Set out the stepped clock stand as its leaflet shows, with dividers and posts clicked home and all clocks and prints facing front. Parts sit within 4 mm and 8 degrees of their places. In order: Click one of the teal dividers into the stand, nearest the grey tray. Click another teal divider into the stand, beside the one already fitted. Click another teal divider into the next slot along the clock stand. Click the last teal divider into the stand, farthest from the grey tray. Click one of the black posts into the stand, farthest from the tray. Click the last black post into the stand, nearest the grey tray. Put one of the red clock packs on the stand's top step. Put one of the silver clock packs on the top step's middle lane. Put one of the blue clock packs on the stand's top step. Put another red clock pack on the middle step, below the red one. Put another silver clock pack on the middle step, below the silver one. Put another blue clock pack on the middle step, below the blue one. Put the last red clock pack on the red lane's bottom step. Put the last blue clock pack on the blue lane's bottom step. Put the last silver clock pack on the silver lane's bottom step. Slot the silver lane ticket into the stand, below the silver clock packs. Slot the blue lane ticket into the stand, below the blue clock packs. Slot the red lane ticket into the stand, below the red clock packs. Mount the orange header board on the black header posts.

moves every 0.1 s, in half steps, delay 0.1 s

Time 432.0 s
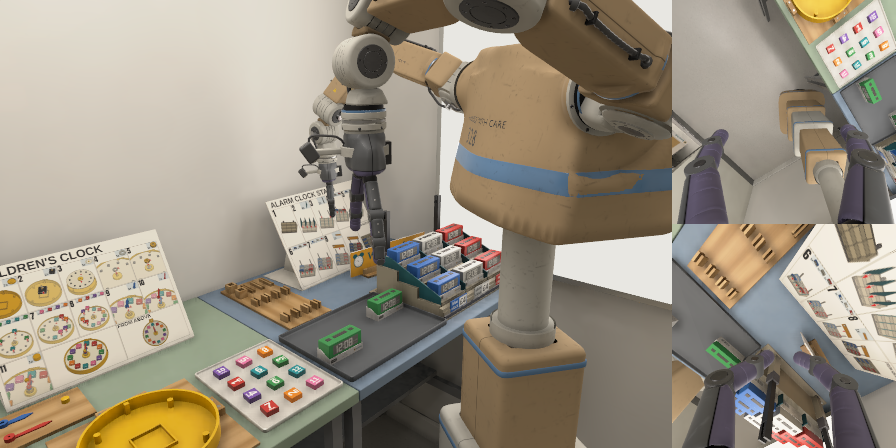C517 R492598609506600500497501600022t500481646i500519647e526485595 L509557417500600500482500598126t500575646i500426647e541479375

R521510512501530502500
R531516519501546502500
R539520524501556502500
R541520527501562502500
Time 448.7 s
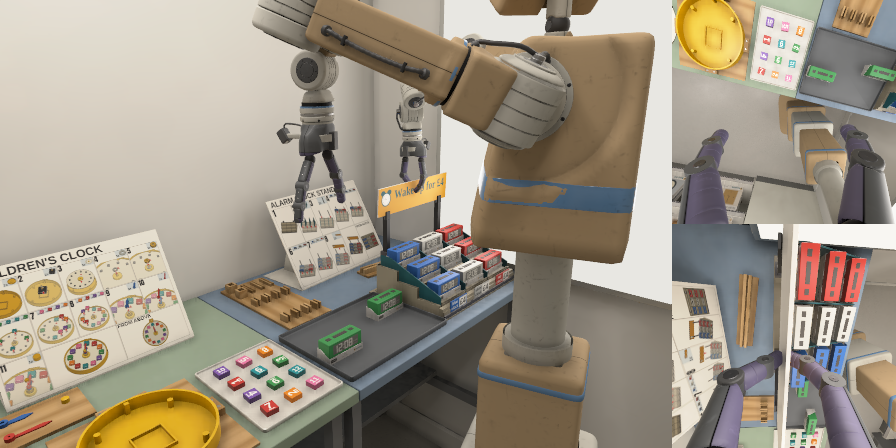C517 R556587627505600496570494429000t500493645i500507646e591492590 L491558469500600499549500587126t500575646i500426647e489480416

R501504496 L502506494e499510504
R503506495 L501506496e499512504
R502504494 L501506496e501510504
R501504496 L503506497
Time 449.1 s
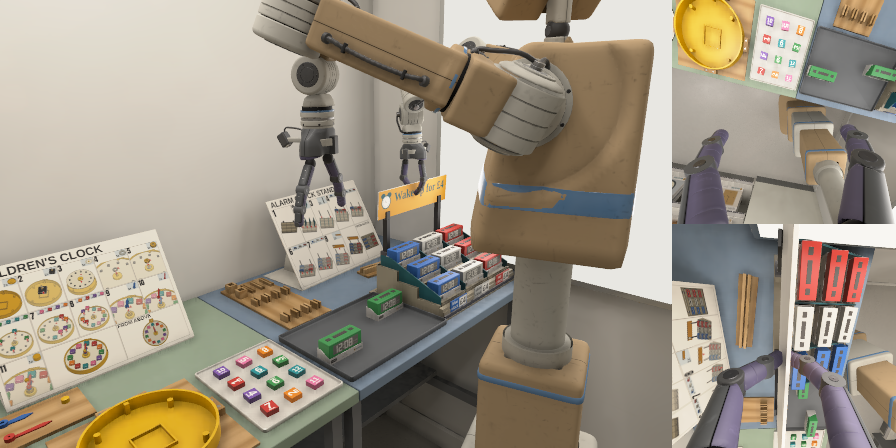C517 R556589627504600496570494429000t500493645i500507646e591494590 L491560469500600499549500587126t500575646i500426647e489482416

R503502497 L503504497
R503500495 L501502496
hold
R501496496
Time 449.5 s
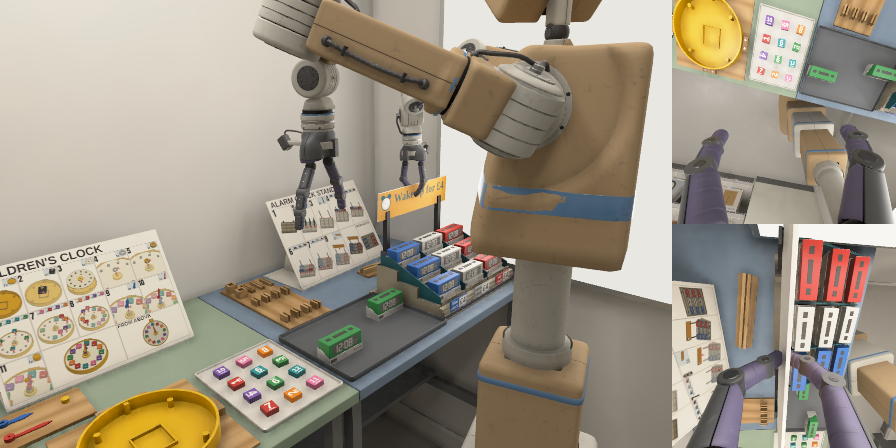C517 R556590627504600496570494429000t500492645i500507646e591495590 L491561469500600499549500587126t500575646i500426647e489483416

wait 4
Rt500516492i500474485
R503496495t500507497i500488494
Rt500499500i500501500
Rt500497500i500503500
Rt500496500i500504500
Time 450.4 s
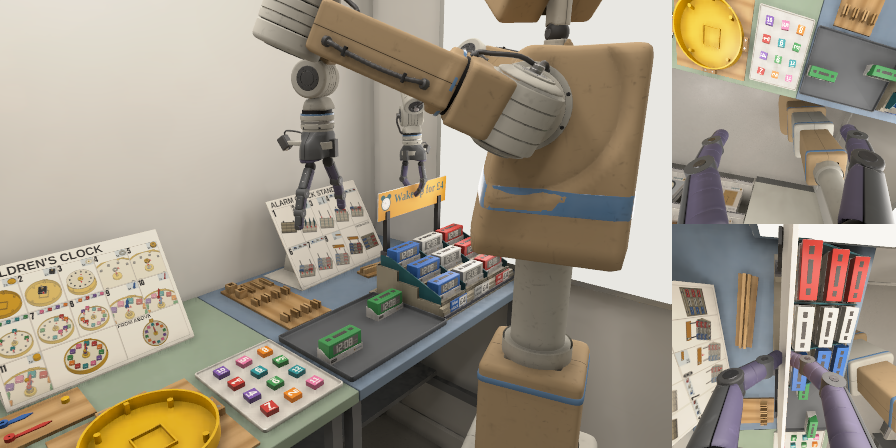C517 R556590627504600496570494429001t500491646i500508647e591495590 L491561469500600499549500587126t500575646i500426647e489483416

Rt500487500i500513500
Rt500485500i500514500
Rt500490500
hold
